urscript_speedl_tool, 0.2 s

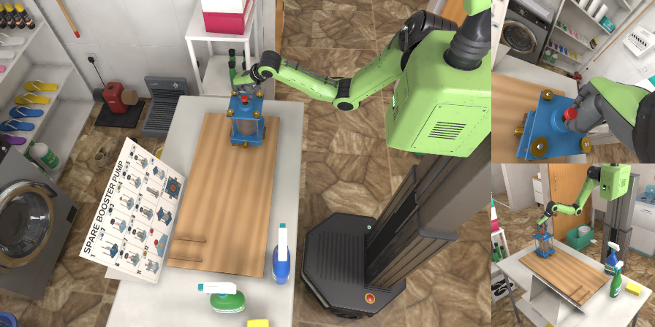R -64 934 894, 2 100 2, -85 0 53, 11, tips 15 30 124, 16 66 125, 7 45 63, -11 43 55. Base. Camera 1169, -6 84 54, 100 7 0

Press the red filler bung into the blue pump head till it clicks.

speedl(in_tool([-0.001, 0.001, 0.018, -0.03, -0.01, -0.03]), a=5)
rq_move(255)
set_thumb([0.000, 0.000, 0.000])
set_index([0.000, 0.000, 0.000])
set_middle([0.000, 0.000, 0.000])
set_ring([0.000, 0.000, 0.000])
set_base([0.000, 0.000, 0.00])
